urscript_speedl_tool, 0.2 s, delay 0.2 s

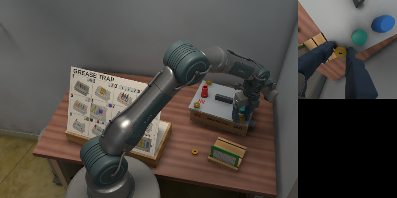R 351 1059 896, 0 100 1, 96 0 29, 35. Base. Camera 1197, -4 72 69, 100 6 0

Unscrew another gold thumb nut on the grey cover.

speedl(in_tool([-0.005, -0.013, 0.000, 0.00, 0.00, 0.32]), a=5)
rq_move(189)
set_base([0.000, 0.000, 0.00])
